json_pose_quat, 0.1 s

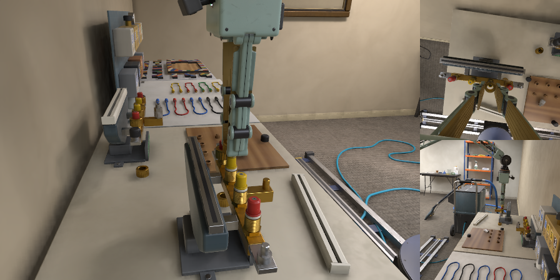R 1003 209 189, 0 0 -100, 0 -100 0, 30. Base. Camera 1117 659 379, -15 -91 -39, -99 16 1
{"arm": {"position": [1.003, 0.209, 0.189], "rotation": [0.000, -1.000, -0.001, 0.001], "gripper": 0.030}, "base": [0.000, 0.000, 0.000]}

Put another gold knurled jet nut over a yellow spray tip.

{"arm": {"position": [1.002, 0.209, 0.184], "gripper": 0.021}}
